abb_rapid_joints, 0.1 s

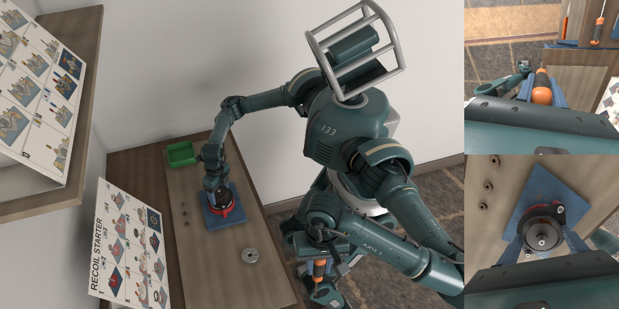R joints 70 28 -76 97 -107 97 -69, 456 -90 88, 0 0 -100, -70 -71 0, 78. L joints 111 89 -83 124 106 -115 116, 296 390 283, -1 4 -100, 98 -20 -2, 29. Torso joints 403. Base. Camera 523 754 1030, -12 -74 -67, -97 24 -10
T_ROB_R: MoveAbsJ [70.3,27.6,-75.8,97.3,-107.1,96.7,-68.8], vmax, fine, tool0;
T_ROB_R: g_MoveTo 78.4;
T_ROB_L: MoveAbsJ [111.1,89.3,-82.9,124.3,105.7,-114.5,116.2], vmax, fine, tool0;
T_ROB_L: g_MoveTo 28.9;
Set_torso [403.1];
Set_base [0.0,0.0,0.0];

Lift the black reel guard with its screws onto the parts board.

T_ROB_R: MoveAbsJ [70.8,27.6,-75.5,97.6,-106.6,97.3,-68.7], vmax, fine, tool0;
T_ROB_R: g_MoveTo 71.5;
T_ROB_L: g_MoveTo 0.5;
